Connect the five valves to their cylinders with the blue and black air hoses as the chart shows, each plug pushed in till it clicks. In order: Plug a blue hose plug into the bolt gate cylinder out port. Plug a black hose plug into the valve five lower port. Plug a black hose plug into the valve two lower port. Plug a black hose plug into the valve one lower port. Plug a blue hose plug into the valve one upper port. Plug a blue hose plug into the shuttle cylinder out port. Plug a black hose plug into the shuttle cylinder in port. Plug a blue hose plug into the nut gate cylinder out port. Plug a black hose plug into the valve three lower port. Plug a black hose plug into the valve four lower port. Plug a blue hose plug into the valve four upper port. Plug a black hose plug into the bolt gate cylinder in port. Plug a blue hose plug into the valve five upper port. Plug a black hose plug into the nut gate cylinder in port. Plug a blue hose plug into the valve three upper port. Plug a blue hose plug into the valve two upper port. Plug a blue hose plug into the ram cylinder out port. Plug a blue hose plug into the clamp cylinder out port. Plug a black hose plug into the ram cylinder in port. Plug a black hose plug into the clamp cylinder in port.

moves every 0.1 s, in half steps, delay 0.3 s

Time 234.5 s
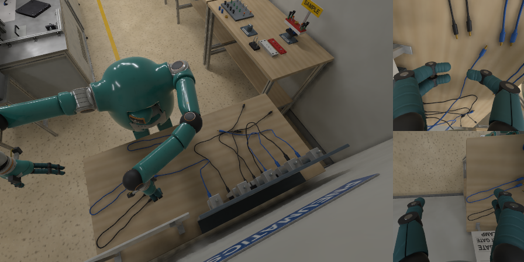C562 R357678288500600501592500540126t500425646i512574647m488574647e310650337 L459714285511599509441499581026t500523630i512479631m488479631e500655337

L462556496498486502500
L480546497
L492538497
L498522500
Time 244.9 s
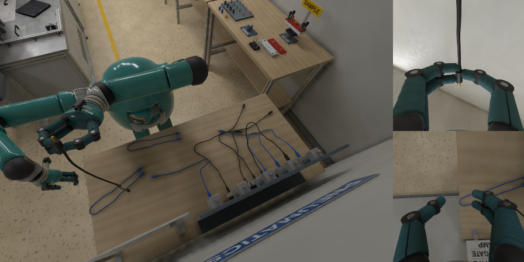C562 R370698286500600500592500540050t500466646i512533647m488533647e313646334 L439582281502461408600500503005t500513629i512492630m488490630e508605361

L524500536500554500500e606532531
L529500554498554500500e609536543
L531500570498546500500
L538500589500530498500
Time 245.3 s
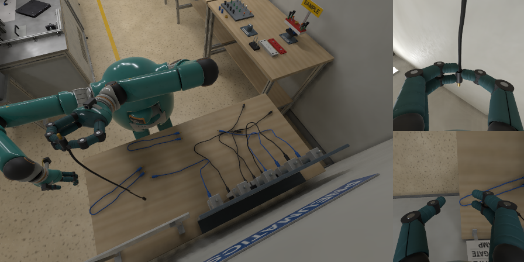C562 R369698286500600500592500540050t500466646i512533647m488533647e313646334 L441583283484461409599500483005t500513629i512492630m488490630e520609363

L541498603500518498500
L540498599500524500500
L537500585500536500500
L535502574500536500500
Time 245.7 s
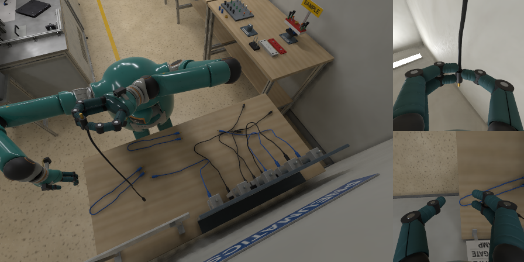C562 R370698286500600500592500540050t500466646i512533647m488533647e313646334 L448583301456461419588500452005t500513629i512492630m488490630e545615379

L533502570500526500500
L528498568
L524498562500504500500e521502572
L519498551
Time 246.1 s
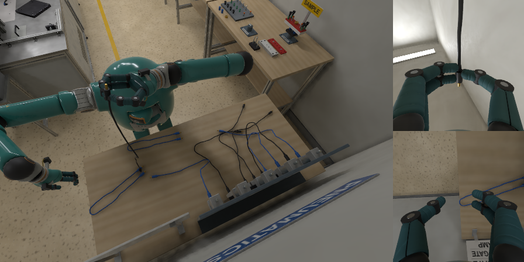C562 R370698286500600500592500540050t500466646i512533647m488533647e313646334 L455583317441461430576500435005t500513629i512492630m488490630e556622390

L516500537
L509500519
L504500506
hold
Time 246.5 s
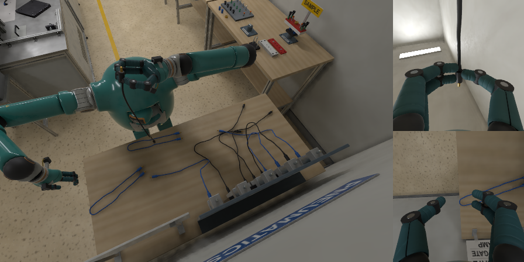C562 R370698286500600500592500540050t500466646i512533647m488533647e313646334 L460583331437461433573500431005t500513629i512492630m488490630e561624405

hold
hold
hold
B500503500
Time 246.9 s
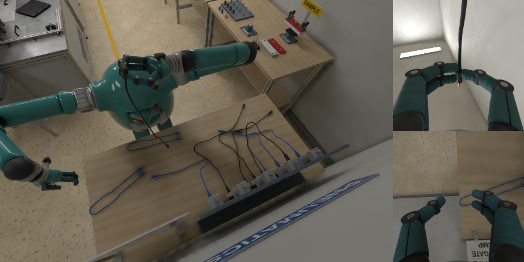C562 R370698286500600500592500540050t500466646i512533647m488533647e313646334 L461583334437461433573500431005t500513629i512492630m488490630e562625408

B500510500
B500518500
B500523500
B501523500
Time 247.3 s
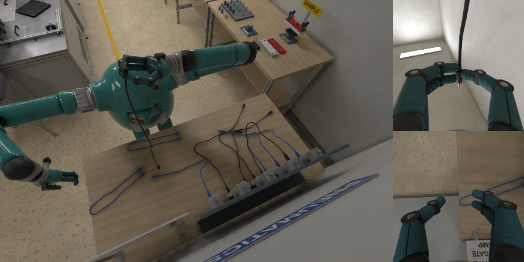C562 R370698286500600500592500540050t500466646i512533647m488533647e313646334 L461583334437461433573500431005t500513629i512492630m488490630e562625408

B501519500
B500510500
hold
hold
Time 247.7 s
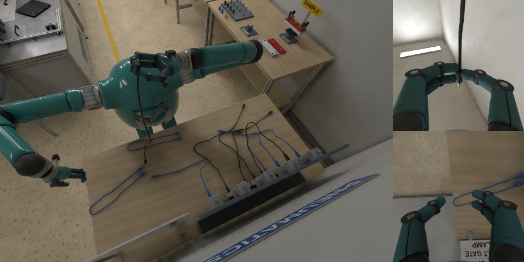C562 R378698290500600500592500540050t500466646i512533647m488533647e321646338 L470583337437461433573500431005t500513629i512492630m488490630e570625412

hold
hold
hold
hold
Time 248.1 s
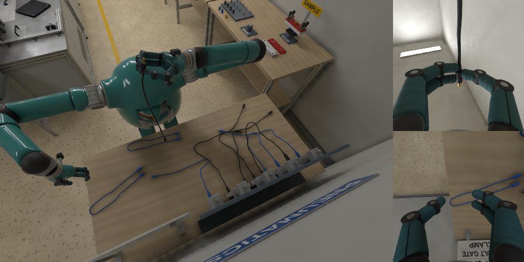C562 R380698291500600500592500540050t500466646i512533647m488533647e323646339 L471583338437461433573500431005t500513629i512492630m488490630e572625413

hold
hold
hold
hold
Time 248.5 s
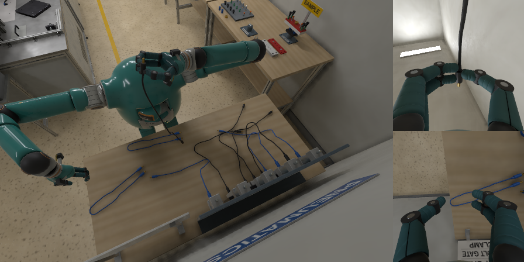C562 R380698291500600500592500540050t500466646i512533647m488533647e323646339 L472583338437461433573500431005t500513629i512492630m488490630e572625413

hold
hold
L500516500
L500532500
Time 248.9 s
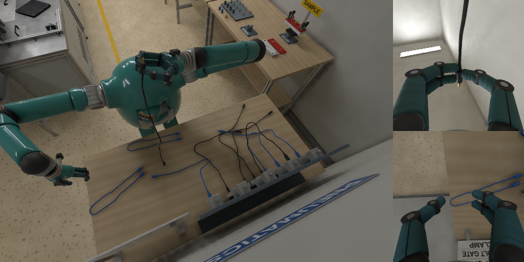C562 R380698291500600500592500540050t500466646i512533647m488533647e323646339 L472583338437461433573500431005t500513629i512492630m488490630e572625413

L502532498
L500524500
L500520500
L500518500
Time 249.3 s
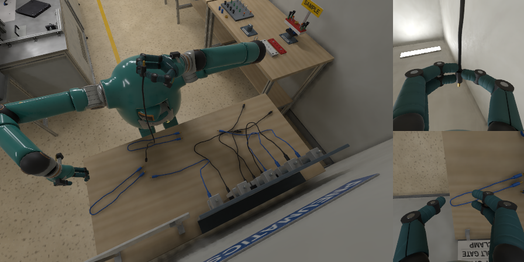C562 R380698291500600500592500540050t500466646i512533647m488533647e323646339 L472586338437461433573500431005t500513629i512492630m488490630e573626412

L500516500
L500516500
L500518500
L502518500
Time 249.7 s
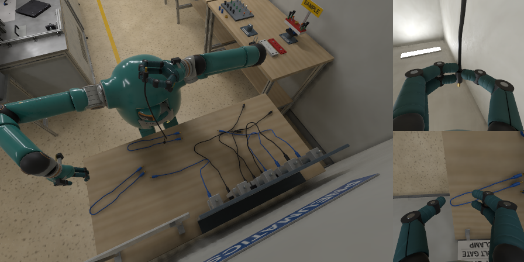C562 R380698291500600500592500540050t500466646i512533647m488533647e323646339 L472591338437461433573500431005t500513629i512492630m488490630e574629411

L512520505504498496500
L524526508509496491500
L531528510515494485500e508506565
L533530510521492481500e499496574
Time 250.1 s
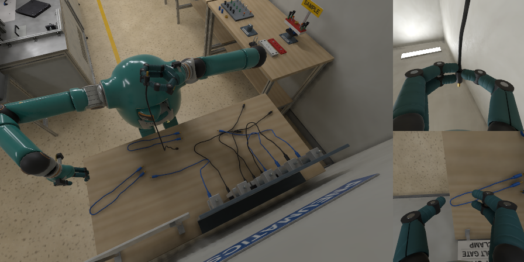C562 R380698291500600500592500540050t500466646i512533647m488533647e323646339 L472594338437461433573500431005t500513629i512492630m488490630e575631411

L535530512523490479500
L531524512521490483500
L527522510519492487500
L526520508517492487500
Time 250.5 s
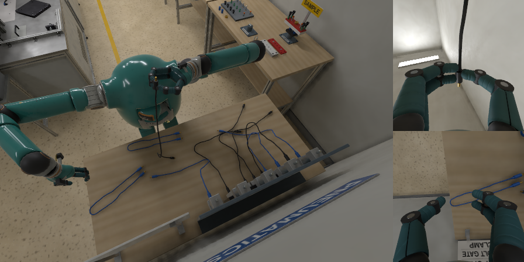C562 R380698291500600500592500540050t500466646i512533647m488533647e323646339 L479602340437477426576500435005t500513629i512492630m488490630e575630429

L524520506517492487500
L522522507519492487500
L522524507519492487500
L535534510527490482500
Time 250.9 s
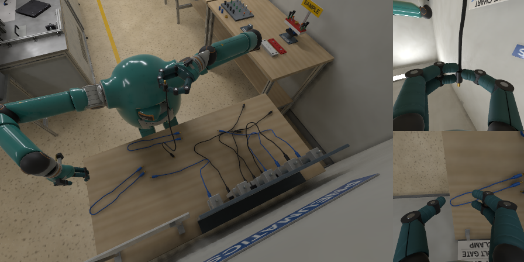C562 R380698291500600500592500540050t500466646i512533647m488533647e323646339 L485606342440492420580500440005t500513629i512492630m488490630e574629437

L553548515540486475500
L567562520548488469500
L577574523552490467500
L585582524554494469500
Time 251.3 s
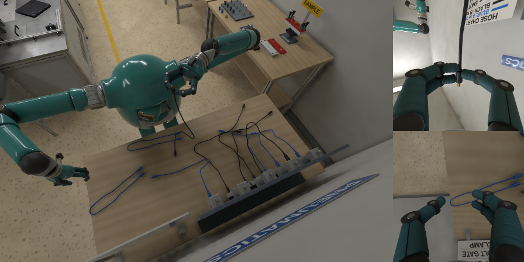C562 R380698291500600500592500540050t500466646i512533647m488533647e323646339 L491612343446511417584500446005t500513629i512492630m488490630e573631442

L587586520552496471500
L587592512550498473500
L582598497550500473500
L575604483548500473500
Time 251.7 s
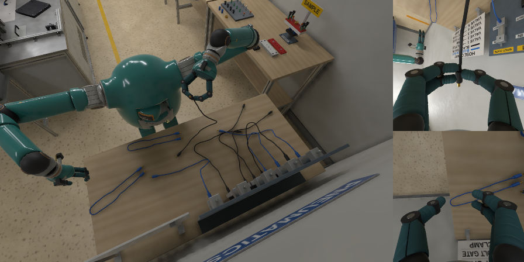C562 R380698291500600500592500540050t500466646i512533647m488533647e323646339 L507628349459552425588500452005t500513629i512492630m488490630e573633444

L566608466542498475500
L557610454533498480500
L550608445523498485500
L544608439513492491500e505500450
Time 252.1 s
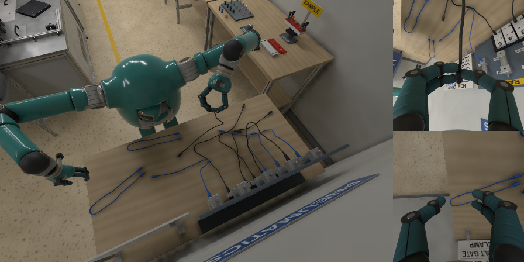C562 R380698291500600500592500540050t500466646i512533647m488533647e323646339 L525649350471581449587501451005t500513629i512492630m488490630e574632440

L540608436504486496500
L538606436500474498500
L538608436500458500500
L536606434500446500500
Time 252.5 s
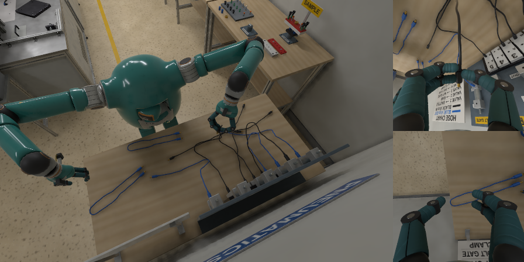C562 R380698291500600500592500540050t500466646i512533647m488533647e323646339 L538676337482592465589500455005t500513629i512492630m488490630e576632425

L534604436502436498500e497510426
L534600436506434498500e490510409
L535598432514438501500e481518393
L534594434522448503500
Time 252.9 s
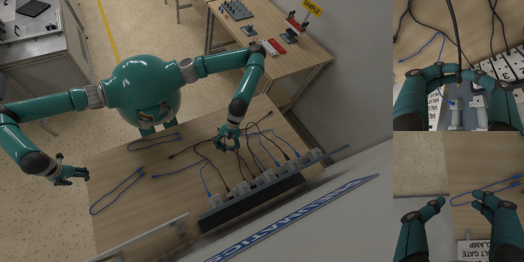C562 R380698291500600500592500540050t500466646i512533647m488533647e323646339 L546699323494593463599501485005t500513629i512492630m488490631e577636412

L532578440524460504500
L530564446518474503500
L525552452508488503500
L521538455
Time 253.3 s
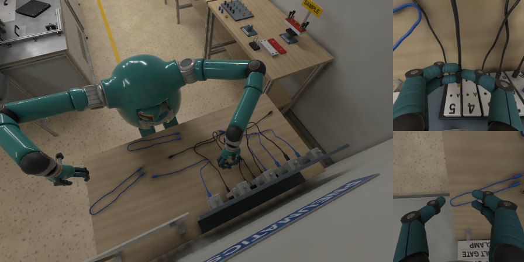C562 R380698291500600500592500540050t500466646i512533647m488533647e323646339 L553718312506596474597500523005t500513629i512492630m488490631e574639394

L519524461
L514514471
hold
hold
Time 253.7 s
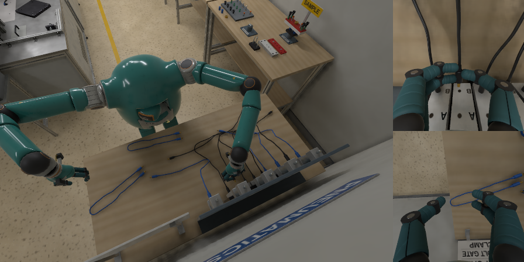C562 R380698291500600500592500540050t500466646i512533647m488533647e323646339 L559730301506598483594500534005t500513629i512492630m488490631e569647380

L500498500
hold
hold
hold
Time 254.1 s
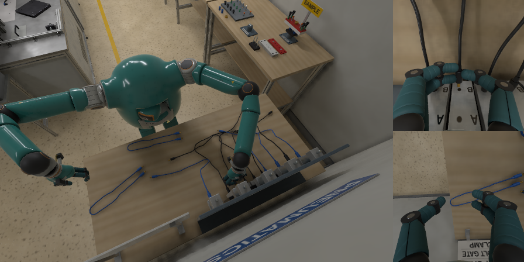C562 R380698291500600500592500540050t500466646i512533647m488533647e323646339 L560732297506598483594500534005t500513629i512492630m488490631e568650378

hold
L500500498500498500500
L502498494500496500500
L503496490500492500500
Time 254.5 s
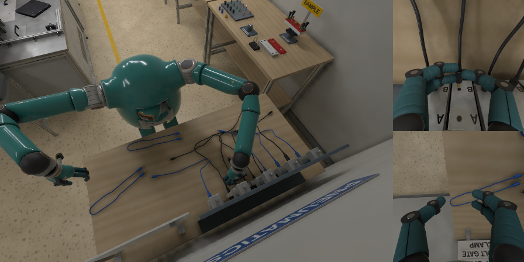C562 R380698291500600500592500540050t500466646i512533647m488533647e323646339 L561731297506598483594500534005t500513629i512492630m488490631e568650378

L503498490
L503502490
L505506492
L505506492
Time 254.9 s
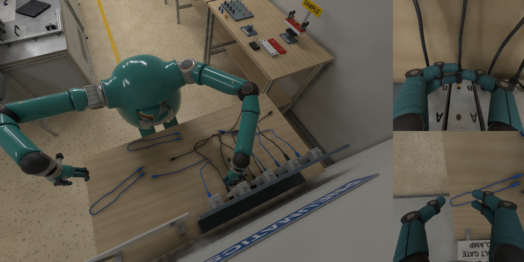C562 R380698291500600500592500540050t500466646i512533647m488533647e323646339 L561731296507598483593500537005t500513629i512492630m488490631e567650377

L503502492
L503496492
L505492490
L505492488e493492491
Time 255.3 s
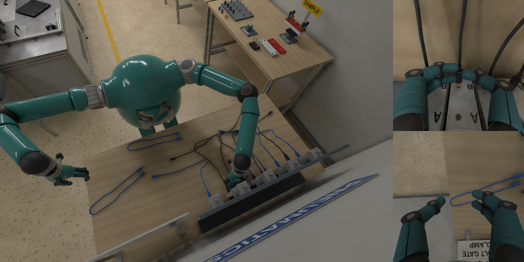C562 R380698291500600500592500540050t500466646i512533647m488533647e323646339 L562732294507598483593500538005t500513629i512492630m488490630e566651375

L505490486
L507490484t500485491i500511494m500514493
L507492482
L507496480
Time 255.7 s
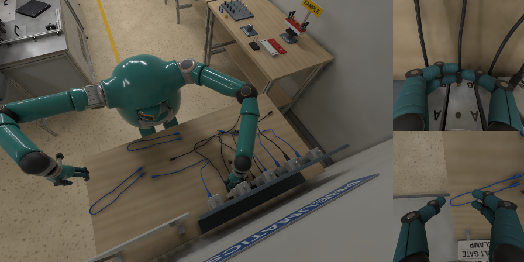C562 R380698291500600500592500540050t500466646i512533647m488533647e323646339 L562731294507598484593500538005t500513629i512492630m488490631e566651374

L509496479
L509496481
L509496479
L500502498500500500500
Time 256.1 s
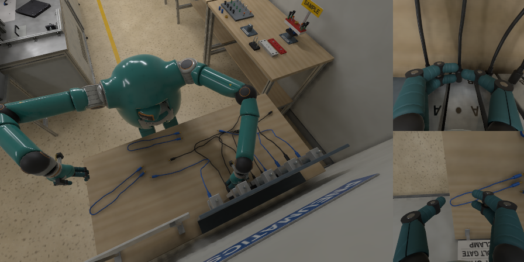C562 R380698291500600500592500540050t500466646i512533647m488533647e323646339 L563731292507598484593500538005t500513630i512492630m488490632e565651373

L500500498498500500500
hold
hold
hold
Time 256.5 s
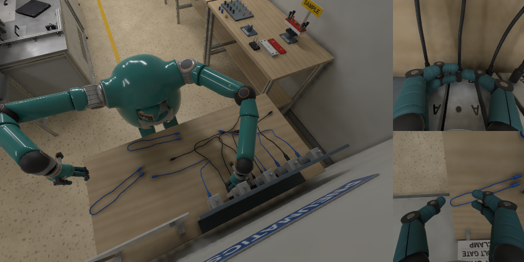C562 R380698291500600500592500540050t500466646i512533647m488533647e323646339 L563731292507598484593500538005t500513630i512492630m488490632e564651372

hold
L498498500498500498500
L498500504
hold
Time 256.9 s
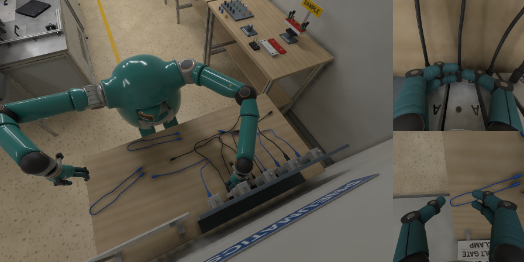C562 R380698291500600500592500540050t500466646i512533647m488533647e323646339 L563731292507598484593500538005t500513630i512492630m488490632e565651372

hold
hold
L498500502t500486490i500510494m500512492
L498500500t500495496i500501498m500503496
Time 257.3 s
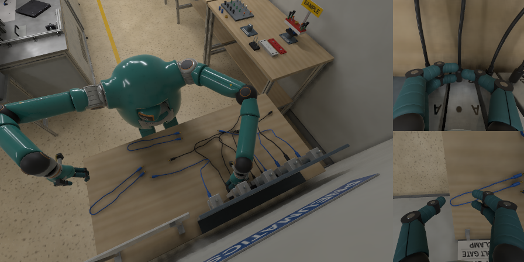C562 R380698291500600500592500540050t500466646i512533647m488533647e323646339 L563731292507598483592500538005t500513630i512492630m488490632e565651373

Lt500505499i500491500m500493498
L498494504t500509500i500489500m500489499
L495476508t500510501i500487501m500489500
L493454514t500506500i500493500m500494500
L481432515500508500500t500502499i500497500m500498500
L469416514500516500500e501452520
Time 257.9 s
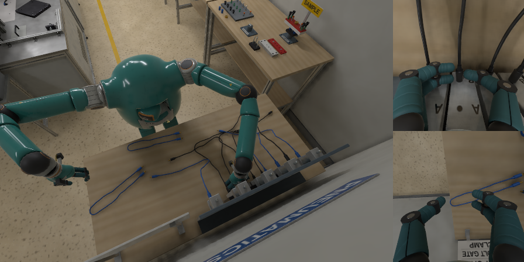C562 R380698291500600500592500540050t500466646i512533647m488533647e323646339 L562728292507598483593500538022t500521630i512482630m488481630e565650374

L455400511500526500500t500499500e495446516
L447390509502532500500e491450513
L443390506502538500500e488456507
L437392506502540500500e484456505
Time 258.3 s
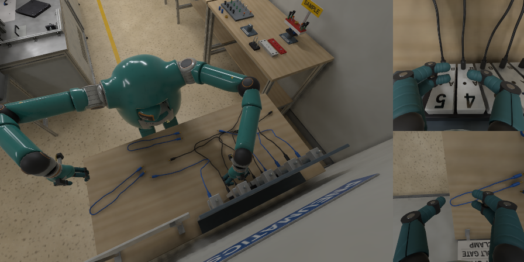C562 R380698291500600500592500540050t500466646i512533647m488533647e323646339 L556711295506598482596500527026t500523629i512479630m488479630e566640379

L419414509502544500500e480464495
L401434508502546500500e477472486
L389466509502548500500e475482480
L379496510500548502500e476492474
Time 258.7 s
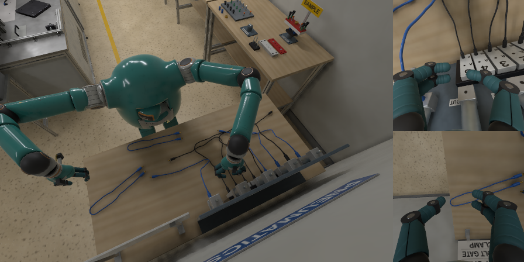C562 R380698291500600500592500540050t500466646i512533647m488533647e323645339 L544691297501598482600499502026t500522629i512479630m488479630e564633380

L375520512500550502500e472502464
L377532512502550500500e471510460
L379534510502550500500e463512453
L379536510500550500500e455510451
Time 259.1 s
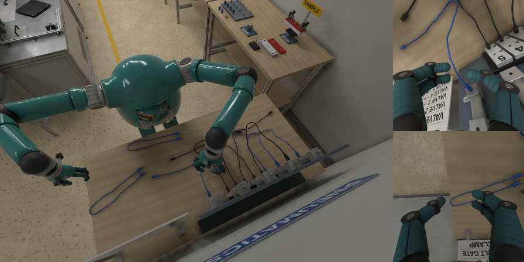C562 R380698291500600500592500540050t500466646i512533647m488533647e323646339 L516686299494598483593499462026t500522629i512479630m488479630e557629374

L379542512500550502500
L381542512500550502500
L387550511500546500500
L391560509500544500500e435530448
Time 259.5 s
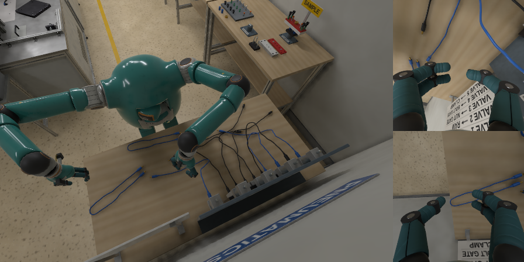C562 R380698291500600500592500540050t500466646i512533647m488533647e323646339 L493693301490599487576499434026t500522629i512479630m488479630e551630366

L401574508502542500500e437538452
L413584506500538500500e441548456
L433586506500530502500e452552465
L452582505500526502500
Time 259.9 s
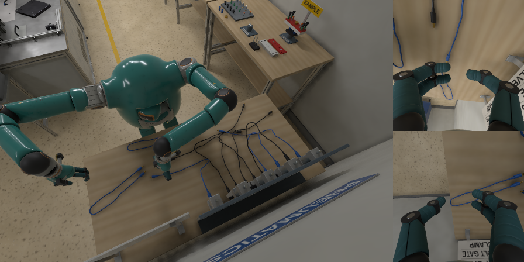C562 R380698291500600500592500540050t500466646i512533647m488533647e323646339 L469705303486599492549500413026t500522629i512479630m488479630e538636355

L470576504500520500500
L482566503498514500500
L494552500
L500540500
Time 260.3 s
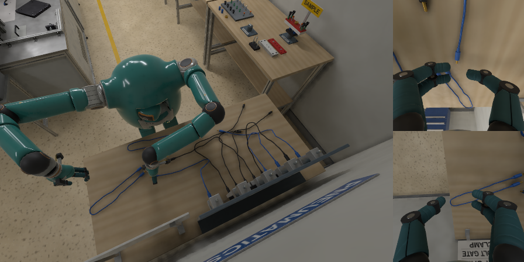C562 R380698291500600500592500540050t500466646i512533647m488533647e323646339 L455723305484599496528501404026t500522629i512479630m488479630e527647347

L500522500500500500500
hold
L500500500
hold
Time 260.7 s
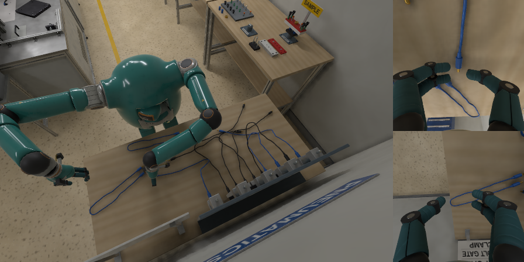C562 R380698291500600500592500540050t500466646i512533647m488533647e323646339 L454734305484599496524500403026t500522629i512479630m488479630e525655345

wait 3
L502502500
L506504500
L508506503
L510506503500498500500e506496502
L510508503e506496502
